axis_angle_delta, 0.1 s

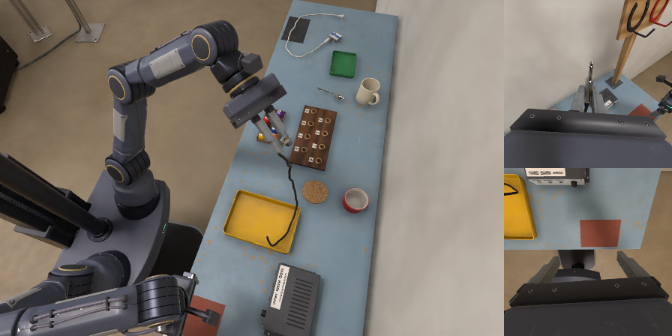R 409 -177 301, 0 0 -100, 0 -100 0, 110. L 569 135 599, 68 -52 -52, -66 -74 -12, 12. Camera 589 -181 1085, -12 46 -88, 98 21 -2

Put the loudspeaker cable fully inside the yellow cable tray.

right position: 0.0 0.0 0.0; rotation: 0.02 -1.00 0.05 0.1
left position: -1.6 3.0 -3.4; rotation: 0.24 0.66 0.71 14.8; gripper: 0.0
